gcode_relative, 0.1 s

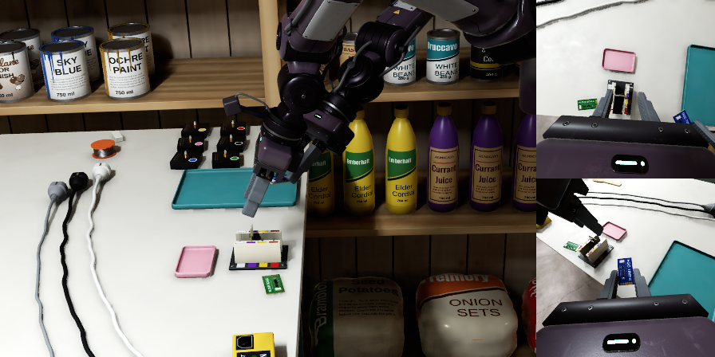R 468 270 89, 24 73 -63, 96 -27 5, 27. L 429 409 101, 35 24 -91, 62 -78 3, 44. Camera -422 1309 704, 61 -68 -42, -76 -65 -6

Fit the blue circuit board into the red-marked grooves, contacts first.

T1 G91 G1 X1.1 Y-4.1 Z6.8 A4.6 B-2.7 C-2.0 S0.0
T2 G91 G1 X10.0 Y-14.0 Z14.8 A-3.9 B3.2 C1.4 S43.9
